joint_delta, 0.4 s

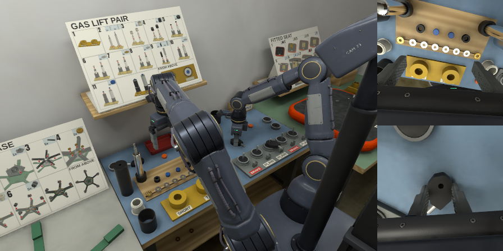R joints -4 26 2 103 -26 56 -13, 449 -202 774, 0 0 -100, 57 -82 0, 36. L joints -20 22 -1 76 -19 89 20, 474 161 963, 0 0 -100, 0 -100 0, 110. Torso joints 333. Base. Camera -136 539 1507, 65 -51 -56, -63 -77 -4

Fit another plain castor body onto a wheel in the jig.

R495475505493509533494491 B500500500
